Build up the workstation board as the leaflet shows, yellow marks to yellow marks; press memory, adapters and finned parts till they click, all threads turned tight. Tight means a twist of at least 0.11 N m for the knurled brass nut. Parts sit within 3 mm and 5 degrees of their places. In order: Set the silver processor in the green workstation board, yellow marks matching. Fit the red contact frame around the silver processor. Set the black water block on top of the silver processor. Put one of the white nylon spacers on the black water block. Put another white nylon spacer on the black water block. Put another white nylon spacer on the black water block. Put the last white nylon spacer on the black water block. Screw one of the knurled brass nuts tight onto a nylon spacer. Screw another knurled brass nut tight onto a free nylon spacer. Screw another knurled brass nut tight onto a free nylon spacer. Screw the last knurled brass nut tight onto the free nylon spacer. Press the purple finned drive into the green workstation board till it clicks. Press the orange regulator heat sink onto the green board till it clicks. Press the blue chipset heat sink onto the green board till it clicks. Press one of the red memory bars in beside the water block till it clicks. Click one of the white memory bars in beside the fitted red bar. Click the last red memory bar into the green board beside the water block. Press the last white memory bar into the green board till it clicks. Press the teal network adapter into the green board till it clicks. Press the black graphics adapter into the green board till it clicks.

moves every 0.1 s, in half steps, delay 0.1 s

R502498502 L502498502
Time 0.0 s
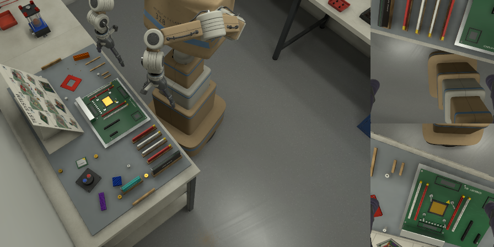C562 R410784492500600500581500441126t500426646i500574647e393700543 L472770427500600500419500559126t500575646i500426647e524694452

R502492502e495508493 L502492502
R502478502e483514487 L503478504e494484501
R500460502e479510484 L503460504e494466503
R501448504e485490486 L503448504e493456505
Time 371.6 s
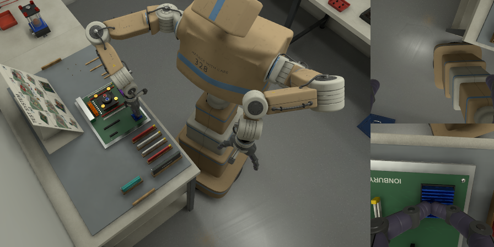C562 R437832442499600499561500420000t500491642i500505643e411734479 L547757353500600500416500554126t500575646i500426647e599679370

Rt500490506i500510504
R505514503t500489506i500510504
R501508506t500488506i500511504
R500506508t500488506i500512504
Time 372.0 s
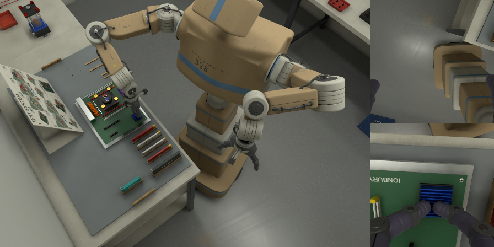C562 R437831442499600499561500420003t500490644i500509645e411733479 L547757353500600500416500554126t500575646i500426647e599679370

Rt500487505i500511503
Rt500486505i500510503
R500498502t500485505i500509503
Rt500484505i500509503
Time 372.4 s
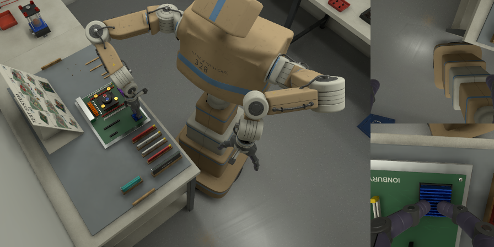C562 R437831442499600498561499421009t500489646i500514646e411733480 L547757353500600500416500554126t500575646i500426647e600679371

Ri500505501
R501502504t500503498i500500501
Rt500509496i500499500
R504500499500498502500t500500496i500508500
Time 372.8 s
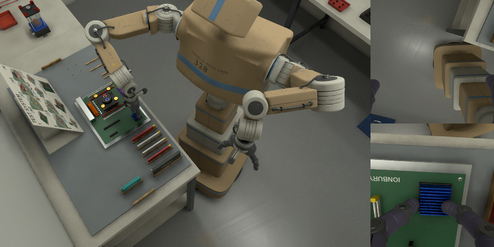C562 R437831442500600498561499421026t500477649i500519648e411733480 L547757353500600500416500554126t500575646i500426647e600679371

R509500492500490502500t500485498i500523499
R516494479500478500500t500471499i500539497
R529488458500460500500t500464500i500548495
R542482439500446500500t500461500i500539498
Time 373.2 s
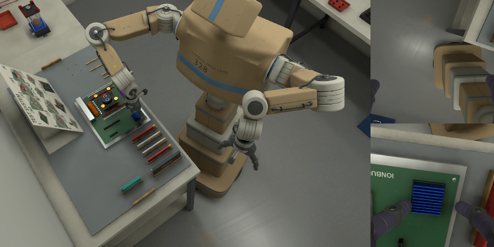C562 R439830439500600498569499428067t500461646i500543647e412733477 L547757353500600500416500554126t500575646i500426647e600679371

R549482424502434500500t500466496i500532495
R555482414502426500500t500478496i500518497
R557482412500424500500t500486495i500508497e558480408
R557484414498422500500
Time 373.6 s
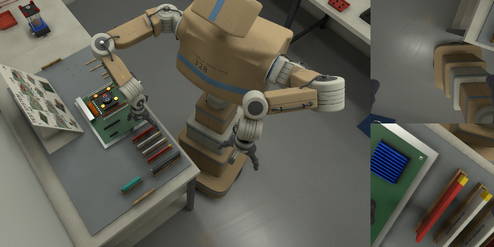C562 R449827422500600500595500469126t500422644i500581642e419731461 L547757353500600500416500554126t500575646i500426647e600679371

R557484414498422500500t500496498
R556486416500422502500t500500499
R554486417500424502500
R551490423498430500500
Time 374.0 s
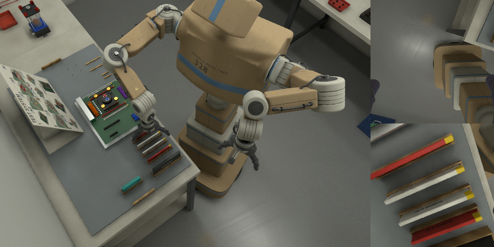C562 R461824404500600501597500525126t500417641i500582642e433727444 L547757353500600500416500554126t500575646i500426647e600679371

R542496439498444500500
R527502458498460500500
R514506479498478500500
R505506493498490500500
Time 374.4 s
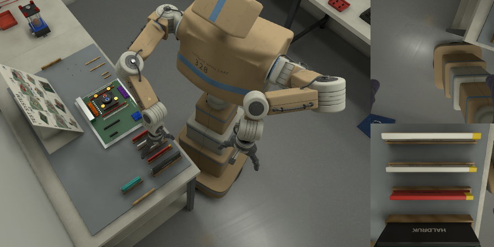C562 R468824391499600501581500558126t500417641i500582642e448727434 L548757353500600500416500554126t500575646i500426647e600679371

hold
hold
R501498504
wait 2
R499498504
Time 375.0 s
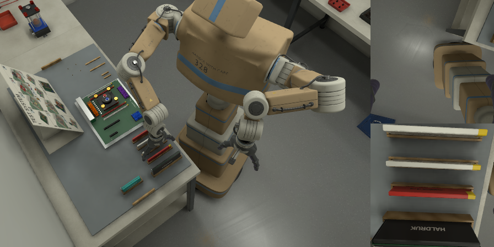C562 R469825391499600500580501560126t500417641i500582642e449727433 L548757353500600500416500554126t500575646i500426647e600679371

R497498505
hold
R499498504
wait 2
R501506504
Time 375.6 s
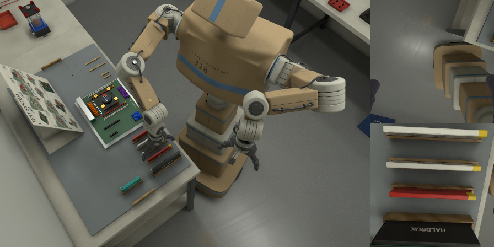C562 R468825391499600500580501560126t500417641i500582642e449727433 L547757353500600500416500554126t500575646i500426647e600679371

R501516504500502498500
R500528502
R498534502
R501536504
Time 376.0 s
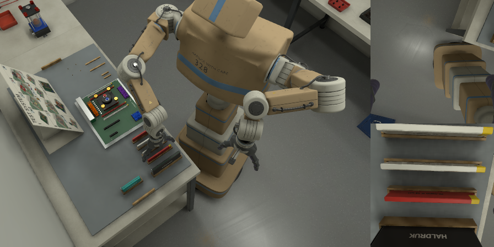C562 R469830391500600500580500559126t500417641i500582642e449730433 L547757353500600500416500554126t500575646i500426647e600679371

R501532504
R501524504500500500500
R499514504
R498506502
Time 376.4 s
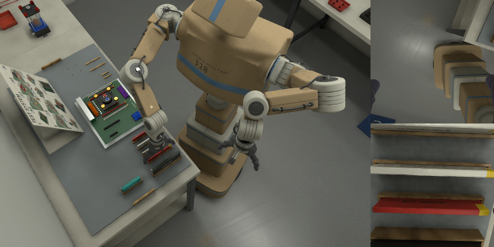C562 R469837391500600500580500560126t500417641i500582642e451735432 L547757353500600500416500554126t500575646i500426647e600679371

hold
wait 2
Rt500511505i500490505
Rt500512505
Ri500490504
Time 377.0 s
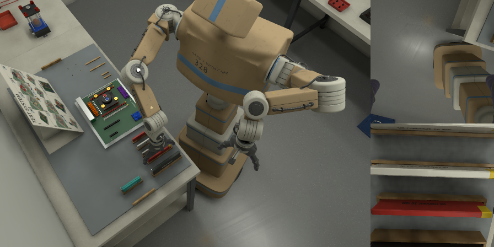C562 R469837391500600500580500560126t500419642i500581642e451736432 L547757353500600500416500554126t500575646i500426647e600679371

Rt500504501i500491502
Rt500509503i500470507
Rt500529506i500442504
Rt500547505i500422493
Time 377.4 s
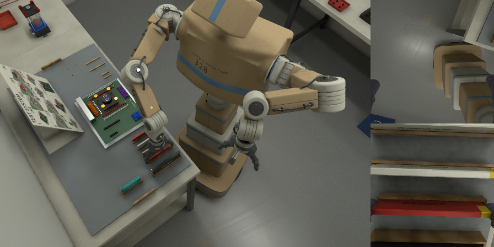C562 R469837391500600500580500560126t500425645i500571646e451736432 L547757353500600500416500554126t500575646i500426647e600679371

Rt500549504
R499494504t500554504i500423487
R501486504t500552504i500422487
R499470504
R499450504e494462499
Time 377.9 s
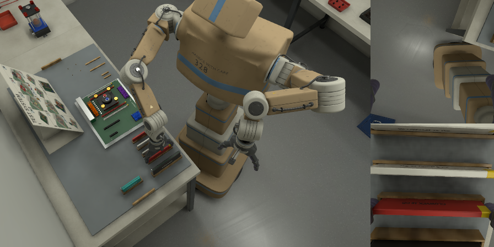C562 R469836391500600500580500560126t500427645i500571646e451735433 L547757353500600500416500554126t500575646i500426647e600679371

R492440510
R478438524
R459452542
R440470560
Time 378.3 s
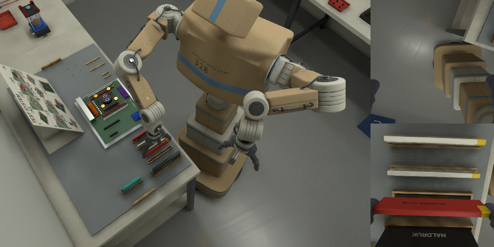C562 R465824394500600500580500560126t500427645i500570646e446726435 L548757353500600500416500554126t500575646i500426647e600679371

R426484573
R420492582
R417498587
R415498587e434488580
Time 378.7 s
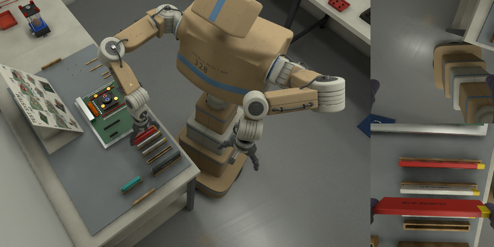C562 R450821409500600500580500560126t500427645i500570646e430722447 L547757353500600500416500554126t500575646i500426647e600679371

R416498585e442488582
R416498585500500500500e444500592
R416500585e449512597
R416500583e459512597
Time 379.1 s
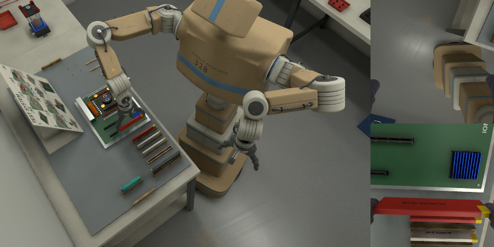C562 R432822427501600499580500560126t500427645i500570646e417720466 L547757353500600500416500554126t500575646i500426647e600679371

R418500583e466518600
R419502580
R427506575
R440510560500498500500e491520563
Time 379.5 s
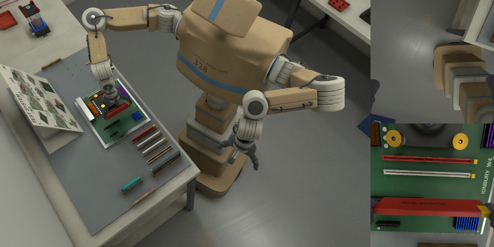C562 R415823444501600499580500560126t500427645i500570646e410724488 L547757353500600500416500554126t500575646i500426647e600678371

R459510542
R478508526
R494504509
R498500502
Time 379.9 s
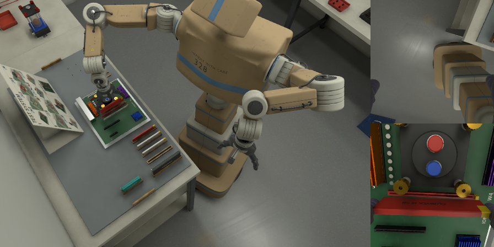C562 R407825452501600499580499560126t500427645i500570646e409727498 L547757354500600500416500554126t500575646i500426647e600679371

hold
hold
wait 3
R506494497
hold
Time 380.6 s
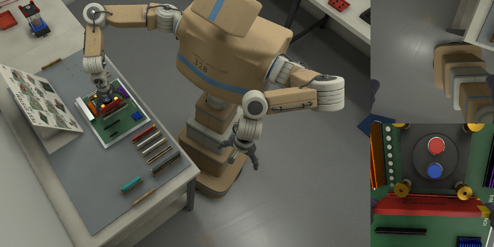C562 R407826452501600499580500560126t500427645i500570646e409727498 L547757353500600500416500554126t500575646i500426647e600679371

R506496499
hold
hold
hold
R504498499500502502500
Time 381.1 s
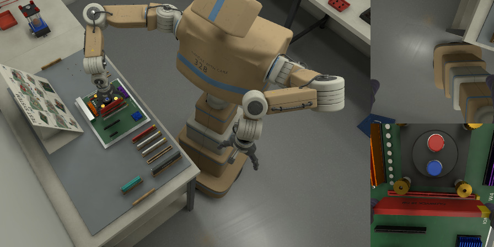C562 R407825452501600499580500560126t500427645i500570646e409727498 L547757353500600500416500554126t500575646i500426647e600679371

R504500497
R504502497
R504504499
R504506501
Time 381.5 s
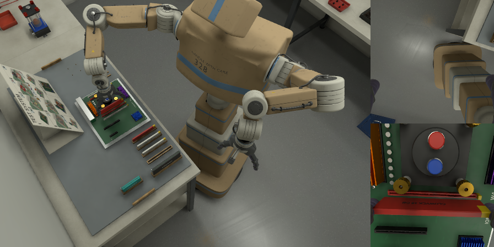C562 R407826451500600500580500560126t500427645i500570646e409727497 L547757353500600500416500554126t500575646i500426647e600679371

R502506502
R502506502
R502506502
R502508502
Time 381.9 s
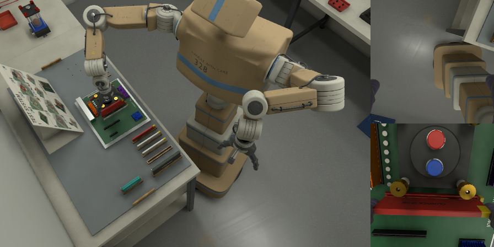C562 R407828451500600500580500560126t500427645i500570646e409728497 L547757353500600500416500554126t500575646i500426647e600679371

R502508502
R504506501t500553504i500423488
R504506499
R502504500
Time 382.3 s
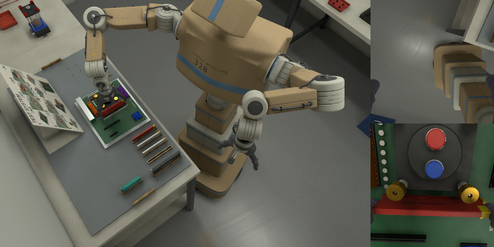C562 R407830451500600500580500559126t500427646i500571646e409729496 L547757353500600500416500554126t500575646i500426647e600679371

R502496502
R502496502
hold
hold
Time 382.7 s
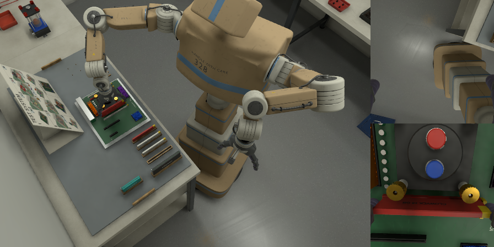C562 R407830451500600500580500560126t500428646i500571645e409730496 L547757353500600500416500554126t500575646i500426647e600679371

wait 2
R502500502
R502504502t500553503i500421487
R502506502
R502508502
R502508502
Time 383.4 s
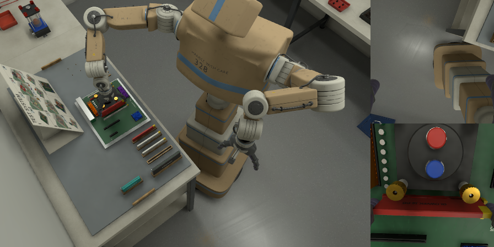C562 R407831451500600499580500560126t500428646i500571645e409730496 L547757353500600500416500554126t500575646i500426647e600679371

hold
hold
R503510504
R503514506
R501516506
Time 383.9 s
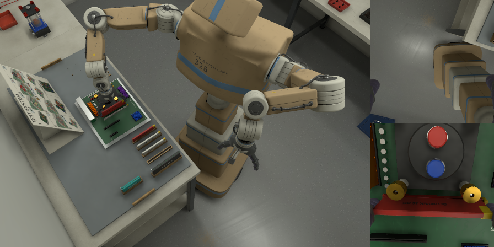C562 R407831451500600499580500560126t500429646i500572645e409730496 L547757353500600500416500554126t500575646i500426647e600679371

R501518508i500418487
hold
hold
R502520510
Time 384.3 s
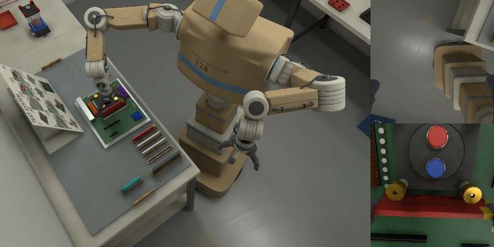C562 R407831451500600499580501560126t500429646i500572645e409730496 L548757353500600500416500554126t500575646i500426647e600679371

R502522510
R502522512
hold
hold
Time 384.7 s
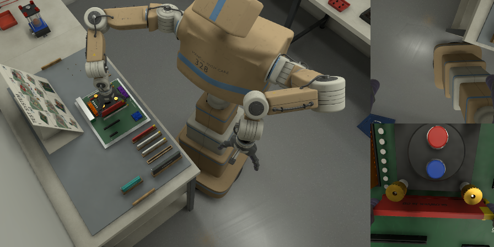C562 R407831451500600499580501560126t500429646i500572645e409730496 L548757353500600500416500554126t500575646i500426647e599679371

R503514507
R503508506
R505500503
R504496501
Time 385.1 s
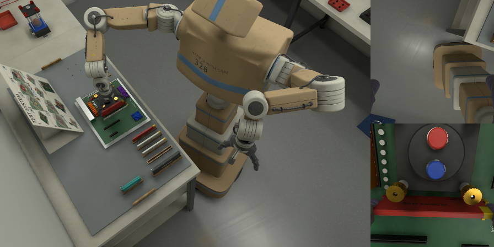C562 R407831451500600499580500559126t500429646i500572645e409730496 L547757353500600500416500554126t500575646i500426647e600679371

R504494501
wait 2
R504496501t500526505i500456503
Rt500501500i500500501
Rt500498500i500502500
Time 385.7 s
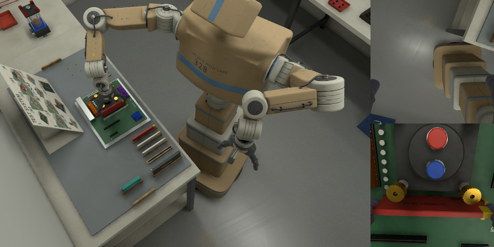C562 R407831451500600499580500559126t500426645i500573645e409730496 L547757353500600500416500554126t500575646i500426647e600679371

Rt500497500i500504500
Rt500492497i500509497
Rt500492496
Ri500505498
Rt500499500i500501500
Rt500502501i500498501
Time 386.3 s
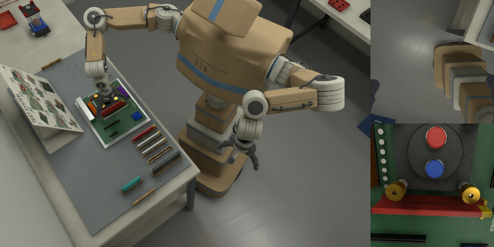C562 R407831451500600500580500560126t500417641i500582642e409730496 L547757353500600500416500554126t500575646i500426647e600679371

hold
R502492502
R502484502
R504470499
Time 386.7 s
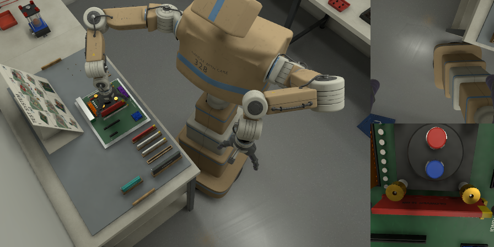C562 R407830451500600500580500560126t500419642i500580643e409730496 L547757353500600500416500554126t500575646i500426647e600679371

R507454497
R518448486t500498499i500502499
R531450472
R551464456
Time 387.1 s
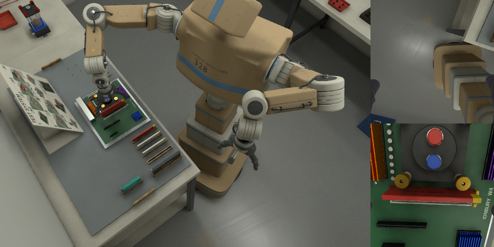C562 R409823450500600499580500560126t500419642i500580643e409726497 L547757354500600500416500554126t500575646i500426647e600679371

R570480438
R584490427502500500500e515490406
R589494422e525492396
R589496420e533498396
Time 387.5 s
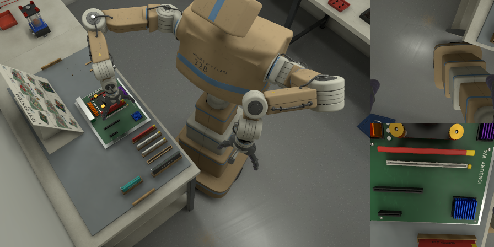C562 R421818438500600500580500560126t500417641i500582642e410724484 L547757353500600500416500554126t500575646i500426647e600678370

R589498422e538504401
R589498420e549508401
R587502423e554508407
R585508423
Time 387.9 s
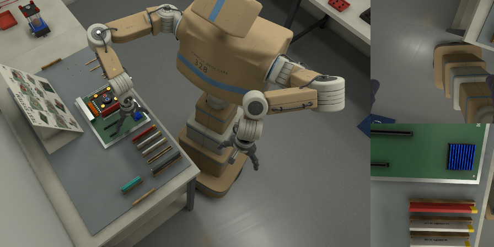C562 R439818421500600500580500560126t500417641i500582642e418724463 L547757353500600500416500554126t500575646i500426647e600679371

R584512425
R577518433
R559518448
R540518464
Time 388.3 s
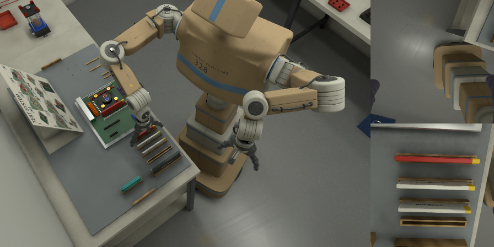C562 R457821405500600501580500560126t500417641i500582642e432727445 L547757353500600500416500554126t500575646i500426647e600679371

R523516481
R509510494
hold
hold
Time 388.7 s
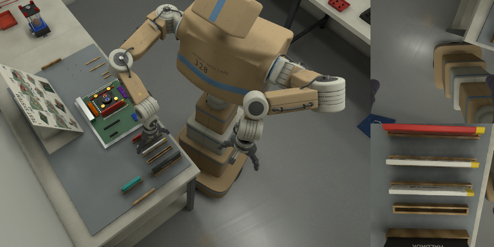C562 R462825399500600500580500559126t500417641i500582642e438730440 L547757353500600500416500554126t500575646i500426647e600679371

hold
hold
hold
R497498505
R497498507
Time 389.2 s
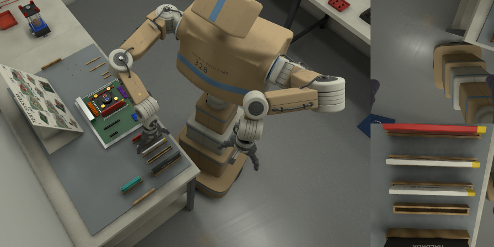C562 R462825399500600500580500560126t500417641i500582642e438730440 L547757353500600500416500554126t500575646i500426647e600679371

hold
hold
hold
R499506504
R499518504500498500500
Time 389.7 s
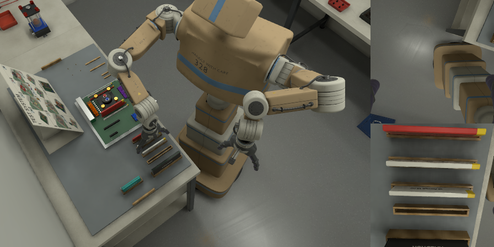C562 R462825399500600500580500560126t500417641i500582642e437730440 L547757353500600500416500554126t500575646i500426647e600679371

R499530504
R499536504
R499538504500500502500
R500532502
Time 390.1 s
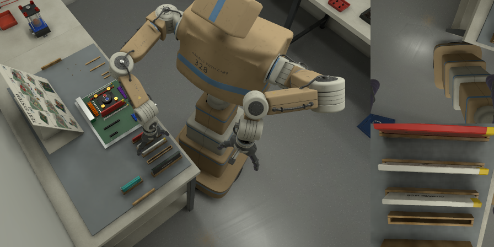C562 R462832400500600500580500560126t500417641i500582642e438734440 L547757353500600500416500554126t500575646i500426647e600679371

R501526504
R500516502
hold
R500500502
